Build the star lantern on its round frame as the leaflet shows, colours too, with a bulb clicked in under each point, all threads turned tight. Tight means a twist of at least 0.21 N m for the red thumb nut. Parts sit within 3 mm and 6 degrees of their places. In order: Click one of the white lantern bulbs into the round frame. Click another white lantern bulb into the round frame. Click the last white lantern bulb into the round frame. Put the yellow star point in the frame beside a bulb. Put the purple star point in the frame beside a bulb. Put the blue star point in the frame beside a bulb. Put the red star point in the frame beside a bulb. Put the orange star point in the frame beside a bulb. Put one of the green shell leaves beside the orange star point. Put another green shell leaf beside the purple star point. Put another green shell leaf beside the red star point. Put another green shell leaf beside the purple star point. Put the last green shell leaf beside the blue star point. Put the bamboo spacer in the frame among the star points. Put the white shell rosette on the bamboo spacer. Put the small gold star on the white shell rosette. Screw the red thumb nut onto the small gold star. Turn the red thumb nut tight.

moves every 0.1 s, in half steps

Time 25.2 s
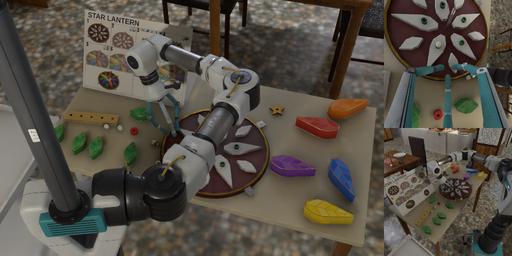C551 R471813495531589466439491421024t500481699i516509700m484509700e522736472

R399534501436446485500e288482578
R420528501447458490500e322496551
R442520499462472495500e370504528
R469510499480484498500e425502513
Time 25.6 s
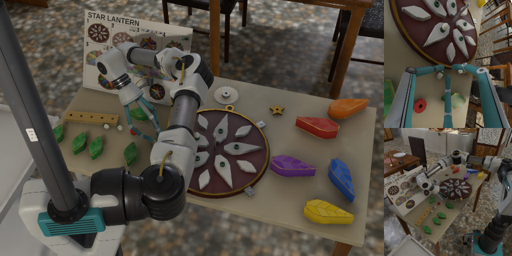C551 R458817495549571450460467415025t500481699i516509700m483510700e491733482

hold
hold
R499498498500500500500
hold
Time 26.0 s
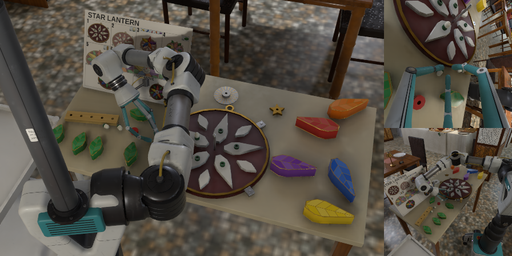C551 R457818495550569449462464415025t500481699i516509700m483510700e487733483

hold
hold
R499518498
R499536498
R499548498
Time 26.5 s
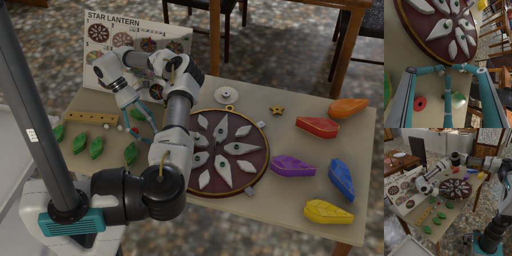C551 R457821495550569448462464415025t500481699i516509700m483510700e487735483

R499544498
R498528499
R499514498
hold
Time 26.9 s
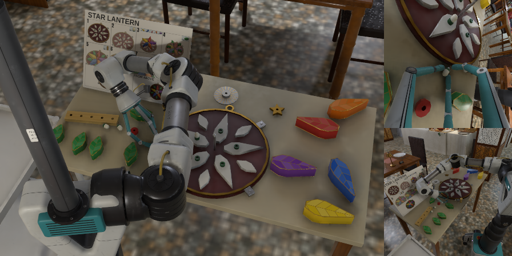C551 R457826495551569448462464415023t500483699i516509700m484510699e485738483

Rt500501501i497499500m502498500
Rt500503501i495498500m504496500
Rt500503501i495497500
Rt500499501i496497500m500499500
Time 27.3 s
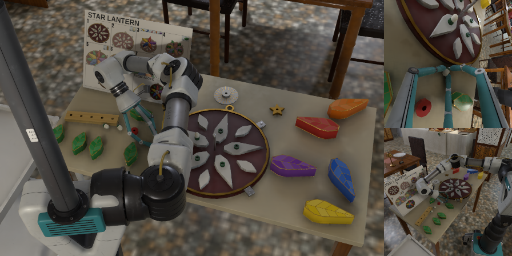C551 R457826495551569449462464415016t500486699i511507700m487509700e485738483

Ri496497500
Rt500498500i495497500
Rt500502500i497499499m503497499
Rt500506498i493496496m508494497
Ri493496497
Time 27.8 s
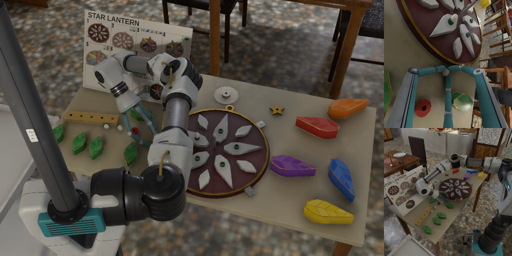C551 R457826495551569449462464415013t500487699i509505699m488508699e485738483

Rm506495498
hold
hold
R499476498
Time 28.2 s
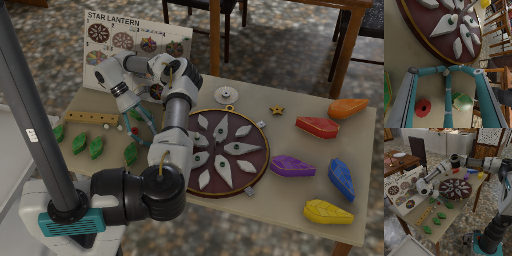C551 R457826495551569449462464415013t500487699i509505699m488508699e485738483

R503450497499500502500
R520424489500496513500t500503499i496497498m505495498
R544416480502492530500t500502500i500500499m503495499
R577428467505488552500i501501500e675426452
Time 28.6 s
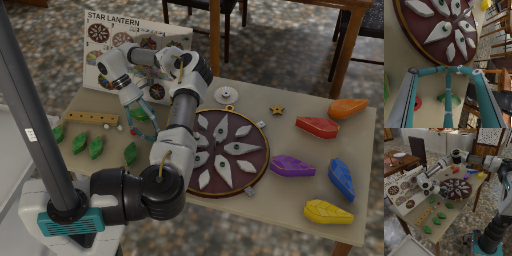C551 R461815494545574450468461413009t500487699i505502697m489508699e493731482

R606448454506482569500t500504499i499500500m504495498e723440417
R621466445509478580500t500506499i497499500m505495498
R627474440515474584500t500506498
R627476440519474583500
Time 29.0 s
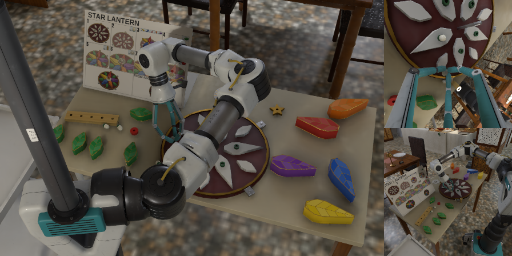C551 R476811487518589458494458409008t500488699i504502698m489508699e531724465

R629478441521472582500m505494498
R629480439526472581500
R632482437530470582500
R634482438534470581500
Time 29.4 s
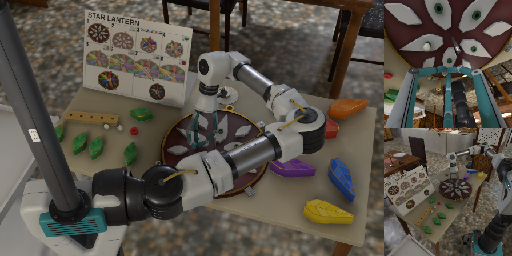C551 R495809478480594471525477406007t500488699i503502698m489508700e563731428

R635484438538470580500
R623508445539474570500
R602536451535480558500t500504499i499498499e516528357
R566554468524486539500e503520420
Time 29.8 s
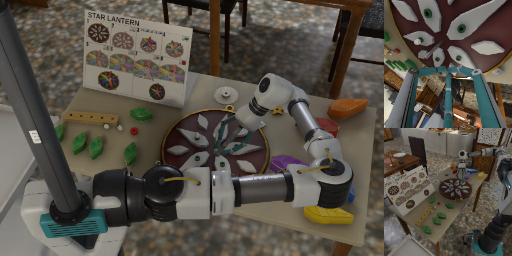C551 R513808470446583485542511410007t500488699i504502698m489508700e571737394

R534556483t500502500i501499500m504495498
R510540495507496506500i501500500
R501522496t500503499i500501500
hold
